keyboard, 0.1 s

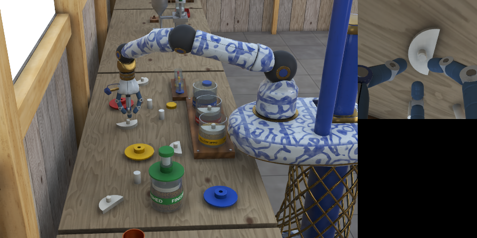R -198 899 1750, 2 100 -1, -7 1 100, 32, tips 0 -24 146, 21 12 146, -20 12 146. Base. Camera 1749, 0 47 88, 100 0 0

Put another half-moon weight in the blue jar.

> a1 f1
